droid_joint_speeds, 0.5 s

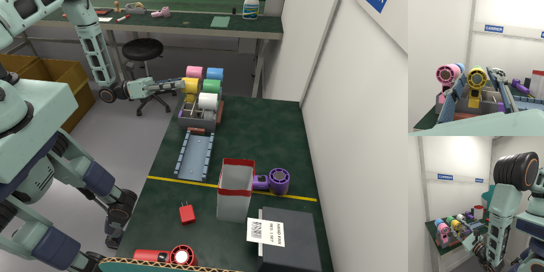R joints -88 78 -5 107 -96 98 -17, 347 379 921, 98 7 20, -1 -93 38, 62. Torso joints 398. Base. Camera 555 -301 1362, -14 70 -71, 98 18 -1

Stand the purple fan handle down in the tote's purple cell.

[0.23, -0.76, 0.07, 0.56, -0.25, -0.54, -0.10, 0.55, 0.000, 0.000, 0.000, 0.000]
